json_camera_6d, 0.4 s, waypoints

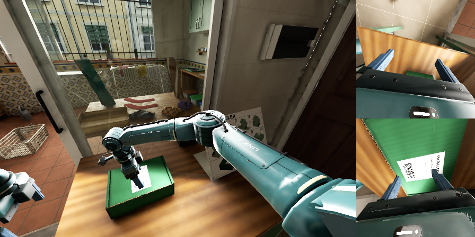R -161 239 529, 21 82 53, -39 -43 82, 80. L -427 280 364, 0 87 49, -39 -45 80, 110. Base. Camera 584, 0 -87 -50
{"right": {"position": [-0.161, 0.239, 0.529], "rotation": [-0.899, 0.373, -0.229, -0.387, -0.431, 0.815], "gripper": 0.080}, "left": {"position": [-0.427, 0.280, 0.364], "rotation": [-0.921, 0.189, -0.341, -0.390, -0.449, 0.804], "gripper": 0.110}, "base": [0.000, 0.000, 0.000]}

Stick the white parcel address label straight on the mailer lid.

{"right": {"position": [-0.168, 0.251, 0.556], "rotation": [-0.924, 0.202, -0.326, -0.384, -0.480, 0.789], "gripper": 0.080}, "left": {"position": [-0.427, 0.280, 0.365], "rotation": [-0.921, 0.188, -0.342, -0.390, -0.449, 0.804], "gripper": 0.110}, "base": [0.000, 0.000, 0.000]}
